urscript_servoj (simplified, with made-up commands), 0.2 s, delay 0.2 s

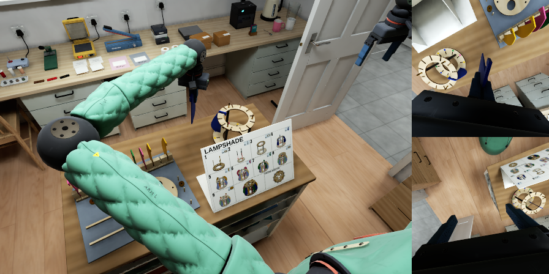R joints 144 63 -121 113 -63 98 -135, 632 -391 534, 0 0 -100, 0 100 0, 110. L joints 107 42 -105 95 102 -86 20, 832 205 329, 0 0 -100, 53 85 0, 3. Torso joints 752. Base. Camera 107 410 970, 61 -22 -76, -31 -95 3
right: servoj([2.5089, 1.1058, -2.1161, 1.9639, -1.1006, 1.7146, -2.3611])
right: rq_move(0)
left: servoj([1.8742, 0.7275, -1.8246, 1.6667, 1.7801, -1.4956, 0.3505])
left: rq_move(248)
set_torso([0.752])
set_base([0.000, 0.000, 0.0000])

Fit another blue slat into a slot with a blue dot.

right: servoj([2.5094, 1.1052, -2.1155, 1.9650, -1.0998, 1.7141, -2.3595])
left: servoj([1.8439, 0.5358, -1.7941, 1.5730, 1.7934, -1.4834, 0.2237])
left: rq_move(253)
set_base([0.000, 0.000, -0.0005])
